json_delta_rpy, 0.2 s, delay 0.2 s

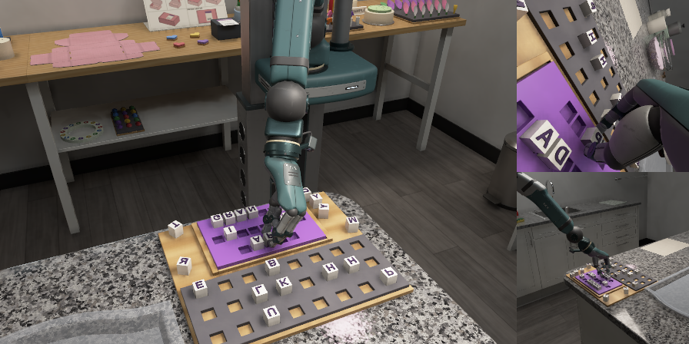R 578 -275 41, -3 -41 -91, 100 5 -6, 6, tips 15 31 124, 15 61 126, 7 44 68. Base. Camera 1143 -484 561, -80 26 -54, 31 95 0

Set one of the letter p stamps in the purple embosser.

{"arm": {"position": {"x": -0.1, "y": 0.0, "z": -0.3}, "rotation": {"roll": -0.2, "pitch": 0.1, "yaw": -0.1}, "grip": 0.00}}
